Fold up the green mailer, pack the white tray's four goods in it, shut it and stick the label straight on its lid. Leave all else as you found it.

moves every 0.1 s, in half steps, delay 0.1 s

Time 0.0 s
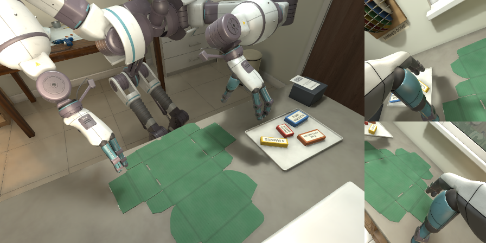C543 R433629353501600500575500434119t521486652i530630654m506630655e357488417 L547612387500600500424500565119t522514652i530370654m506370654e603566490

hold
B497498497
B490492489
B480484479
B471477469
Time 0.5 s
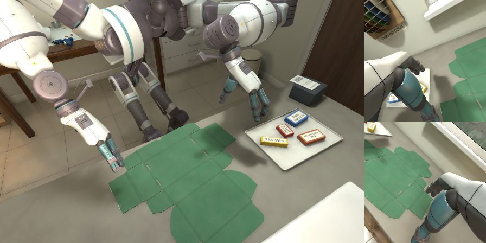C543 R428629354500600500574500433119t521486652i530630654m506630655e354488418 L543612385499600500425499566119t522514652i530370654m506370654e601566488

B464472461
B459469456
B458468456
B460469458
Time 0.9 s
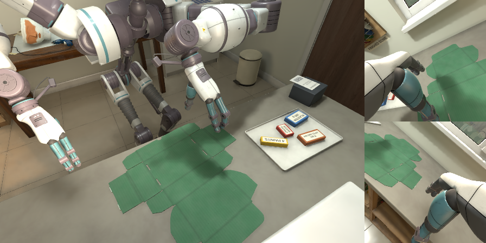C543 R390629358501600500566500425119t521486652i530630654m506630655e327488429 L507612376499600500433499574119t522514652i530370654m506370654e580566473

B466473463
B473479471
B483487481
B493494491
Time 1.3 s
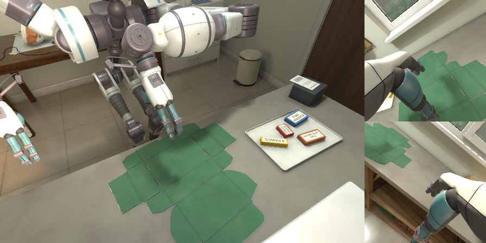C543 R357629365502600500558499419119t521486652i530630654m506630655e299489443 L475611371500600500441500581119t522514652i530370654m506370654e556566459

hold
hold
hold
hold
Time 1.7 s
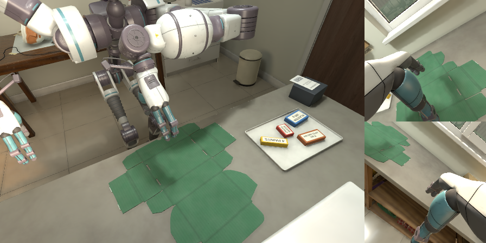C543 R357629365501600500558500418119t521486652i530630654m506630655e296489445 L475612371499600500441499581119t522514652i530370654m506370654e553566458

hold
hold
hold
hold
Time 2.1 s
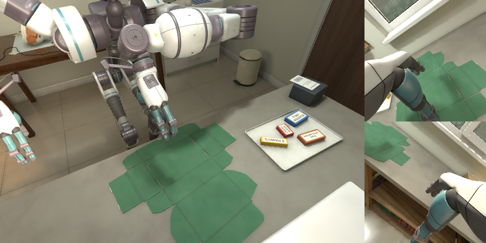C543 R356629365501600500558499418119t521486652i530630654m506630655e296488445 L474612371500600500441500581119t522514652i530370654m506370654e553566458

hold
hold
Lm500501500
Li498500500m500518500
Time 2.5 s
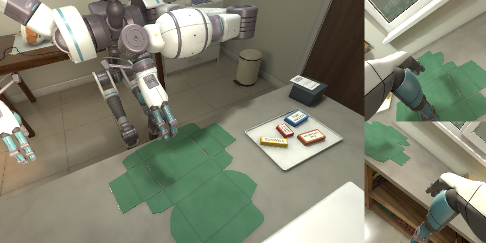C543 R356629365501600500558500418119t521486652i530630654m506630655e296488445 L474612371500600500441500581119t522514652i530370654m506370654e553566458

Li495500500m501557481
Li493500499m502567457
Li494500499m502552443
Lm502522457
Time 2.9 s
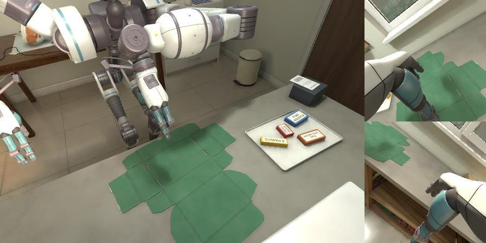C543 R356629365501600500558500418119t521486652i530630654m506630655e296488445 L474612371500600500441500581091t522514652i524371653m507433625e553566458

hold
Lm500502493
hold
Lm500500499
Ri499500500m500497500
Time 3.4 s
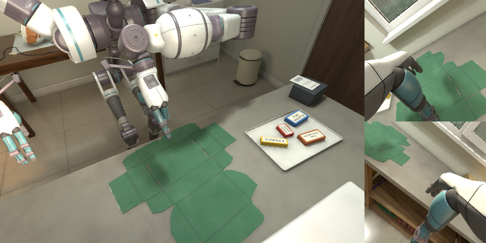C543 R356629365501600500558500418119t521486652i530630654m506630655e296488445 L474612371500600500441500581086t522514652i522371653m508446593e553566458

Ri497500500m500476497
Ri494500500m501442479
Ri493500499m502432450
Rm502452445
